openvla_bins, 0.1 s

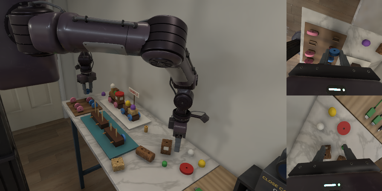R 142 200 791, -4 90 43, -21 41 -89, 57. L -357 -26 1232, -4 90 43, 68 -29 68, 31. Base. Camera 604, 4 -90 -43

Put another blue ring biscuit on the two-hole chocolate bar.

128 128 128 128 128 128 133 137 132 117 128 116 122 69 128 128 128
